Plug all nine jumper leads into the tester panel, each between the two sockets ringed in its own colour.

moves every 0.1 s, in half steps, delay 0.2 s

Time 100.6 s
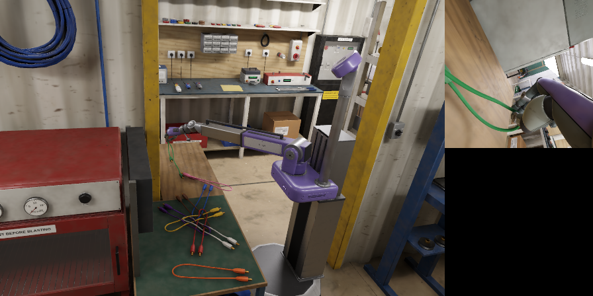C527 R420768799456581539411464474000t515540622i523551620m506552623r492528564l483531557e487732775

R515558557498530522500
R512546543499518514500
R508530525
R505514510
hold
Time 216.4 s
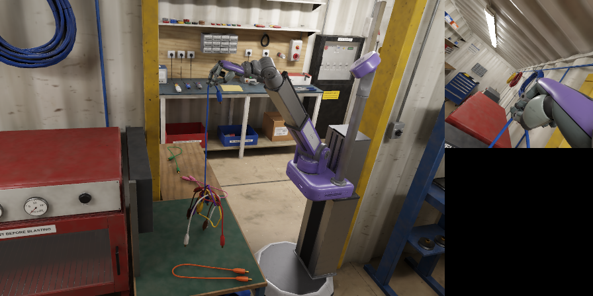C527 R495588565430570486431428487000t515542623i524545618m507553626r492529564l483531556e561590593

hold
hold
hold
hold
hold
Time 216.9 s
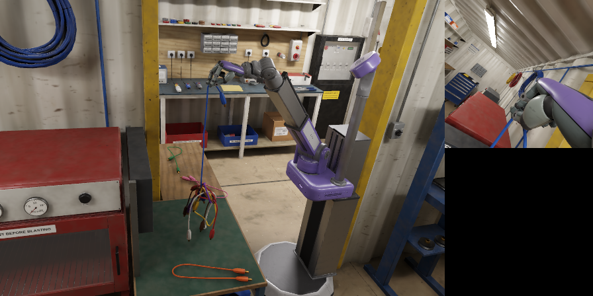C527 R495588565429570486432428487000t515542623i524545618m507553626r492529564l483531556e561590593

hold
hold
hold
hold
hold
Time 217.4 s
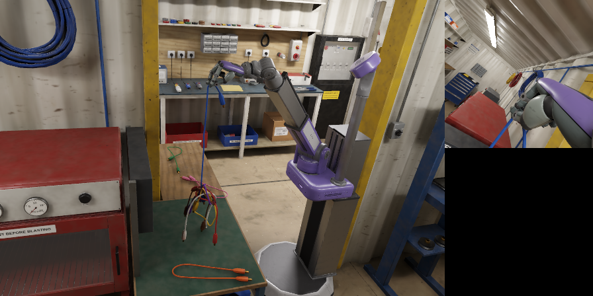C527 R495588565430570486432428487000t515542623i524545618m507553626r492529564l483531556e561590593

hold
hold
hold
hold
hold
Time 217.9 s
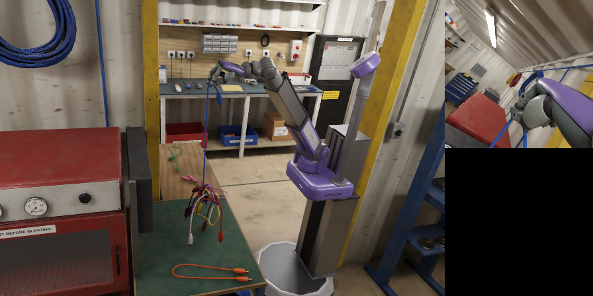C527 R495588565430570486432428487000t515542623i524545618m507553626r492529564l483531556e561590593

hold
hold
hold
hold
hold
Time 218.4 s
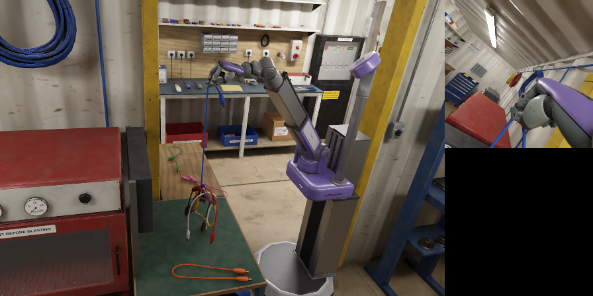C527 R495588565430570486432428487000t515542623i524545618m507553626r492529564l483531556e561590593

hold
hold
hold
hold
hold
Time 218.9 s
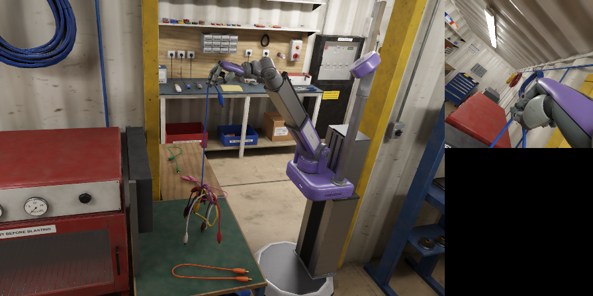C527 R495588565430570486432428487000t515542623i524545618m507553626r492529564l483531556e561590593

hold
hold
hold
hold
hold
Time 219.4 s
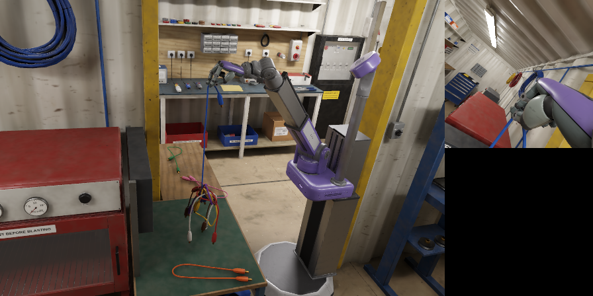C527 R495588565430570486432428487000t515542623i524545618m507553626r492529564l483531556e561590593

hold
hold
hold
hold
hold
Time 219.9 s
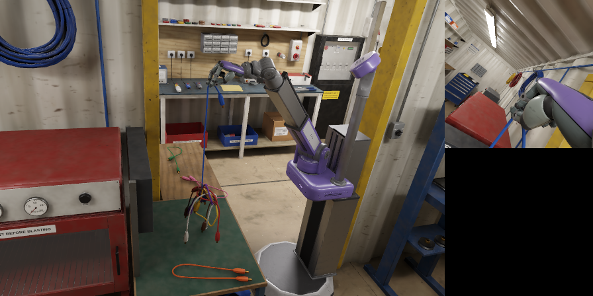C527 R495588565430570486432428487000t515542623i524545618m507553626r492529564l483531556e561590593

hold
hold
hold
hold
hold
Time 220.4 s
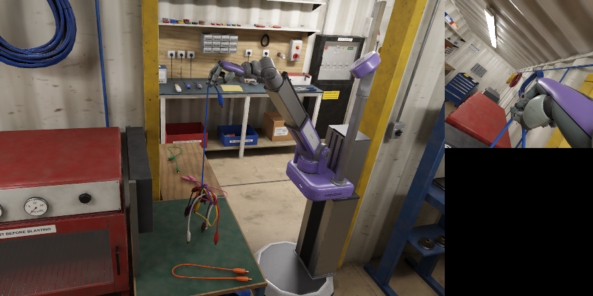C527 R495588565430570486432428487000t515542623i524545618m507553626r492529564l483531556e561590593

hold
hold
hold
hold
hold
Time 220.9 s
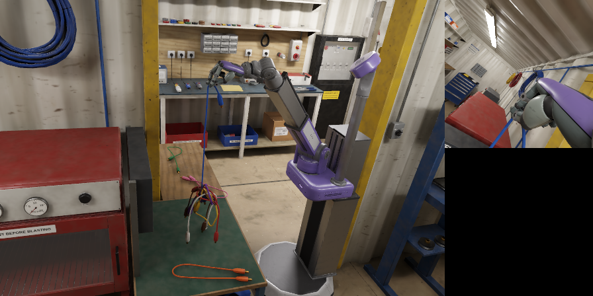C527 R495588565430570486432428487000t515542623i524545618m507553626r492529564l483531556e561590593

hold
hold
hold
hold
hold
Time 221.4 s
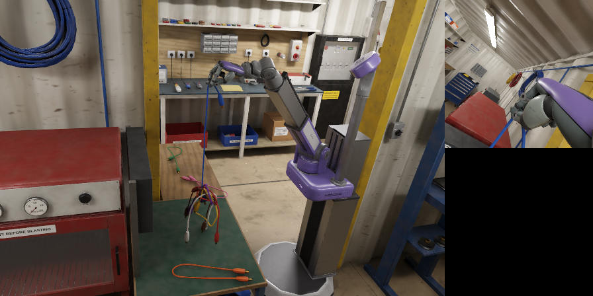C527 R495588565430570486432428487000t515542623i524545618m507553626r492529564l483531556e561590593

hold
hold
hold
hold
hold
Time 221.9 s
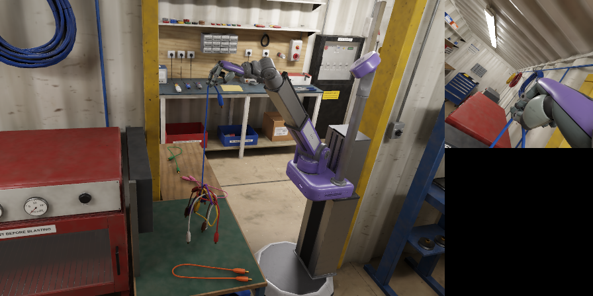C527 R495588565430570486432428487000t515542623i524545618m507553626r492529564l483531556e561590593

R502610504t505534480i496492496m497478487
R502690504t506538477i495490495m497476485
R502572504t506538476i495489494
R502406504i497487493
R505482506
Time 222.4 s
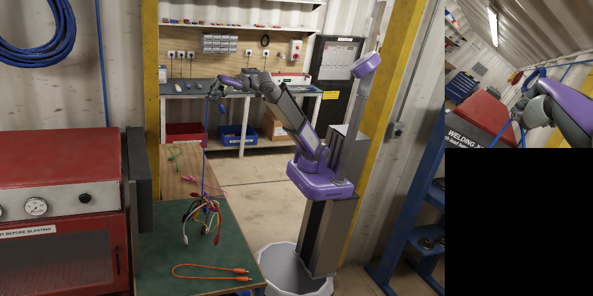C527 R495612564429569486432428487000t515542623i521546618m507553625r492529564l483531556e562610594

R505644506
R500558502
R500368504
R505438508
R505622508
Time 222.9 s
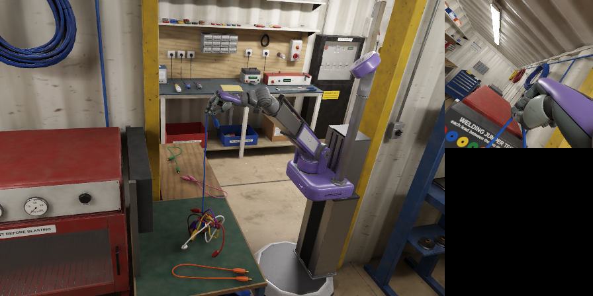C527 R494610564429569486432428487000t515542623i522546618m507553625r492529564l483531556e562604593

R500550502
R500368502
R507438505m497475485
R507630507
R500604504
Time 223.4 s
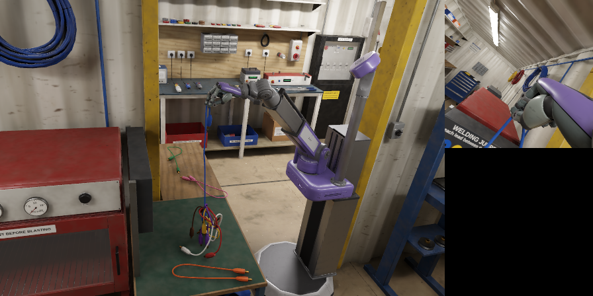C527 R495598564429569486432428487000t515542623i523546618m507553626r492529564l483531556e562602593

R498426502
R503324506
R505338508
R505402506
R502460504
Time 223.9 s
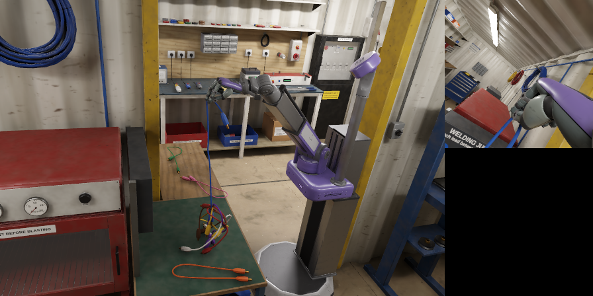C527 R495596565430570486432428487000t515542623i523546618m506553626r492529564l483531556e561594593

hold
hold
hold
hold
hold
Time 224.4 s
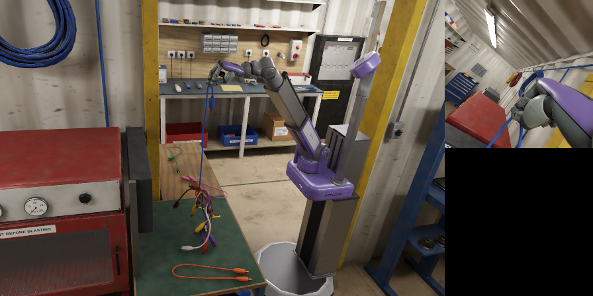C527 R495588565430570486432428487000t515542623i523546618m506553626r492529564l483531556e561590593

hold
hold
hold
hold
hold
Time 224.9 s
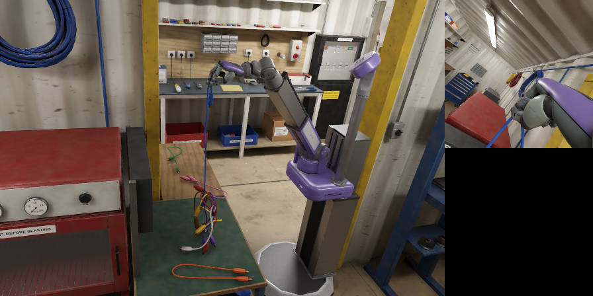C527 R495588565429570486432428487000t515542623i523546618m506553626r492529564l483531556e561590593

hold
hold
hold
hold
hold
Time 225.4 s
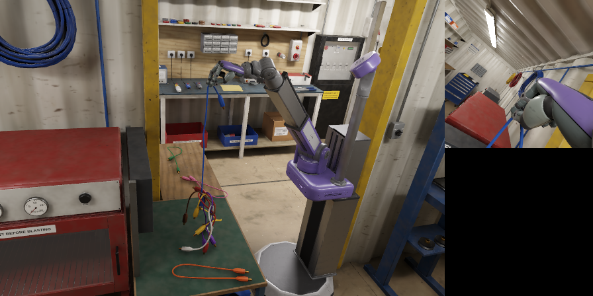C527 R495588565429570486432428487000t515542623i523546618m506553626r492529564l483531556e561590593

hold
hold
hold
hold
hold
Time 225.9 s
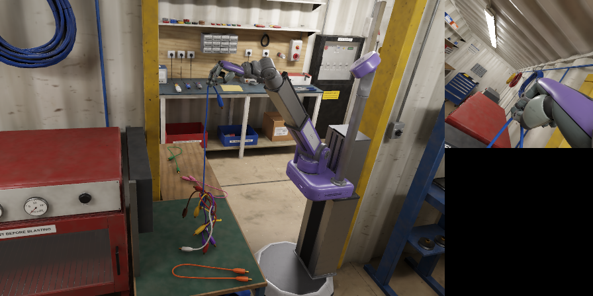C527 R495588565429570486432428487000t515542623i523546618m506553626r492529564l483531556e561590593

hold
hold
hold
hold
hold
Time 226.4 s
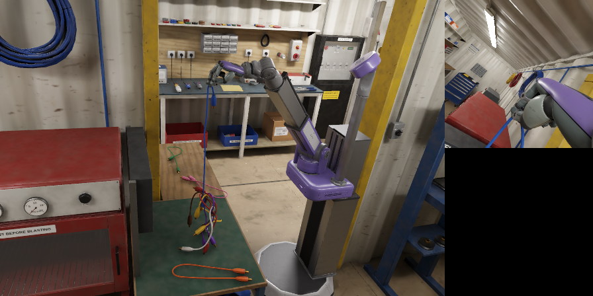C527 R495588565429570486432428487000t515542623i523546618m506553626r492529564l483531556e561590593

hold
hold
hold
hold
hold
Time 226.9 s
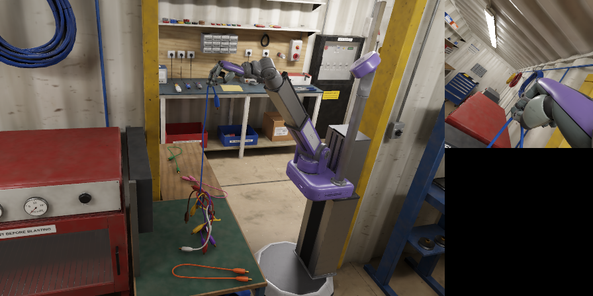C527 R495588565429570486432428487000t515542623i523546618m506553626r492529564l483531556e561590593

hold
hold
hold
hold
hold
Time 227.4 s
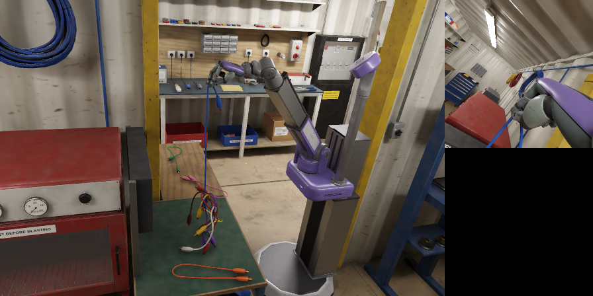C527 R495588565429570486432428487000t515542623i523546618m506553626r492529564l483531556e561590593

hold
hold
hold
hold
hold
